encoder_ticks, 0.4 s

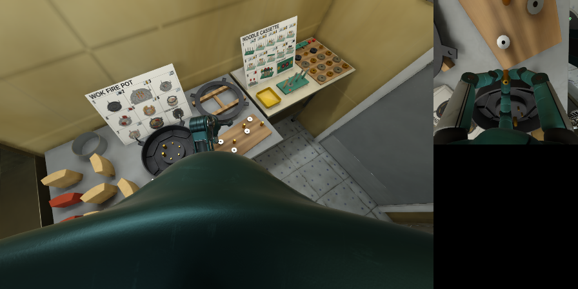R joints -10 4 116 -21 -86 -152, 444 23 98, 0 -1 -100, -92 40 0, 11, tips 0 -14 151, 13 7 151, -11 6 150. Torso joints 730. Base. Camera 91 -1 801, 41 -1 -91, -2 -100 0
1933,2095,3372,1806,1072,322,11,0,-14,151,13,7,151,-11,6,150,730,0,0,2048

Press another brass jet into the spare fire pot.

1757,2084,3410,1806,1045,321,19,0,11,135,-18,-11,126,19,-10,126,730,0,0,2048
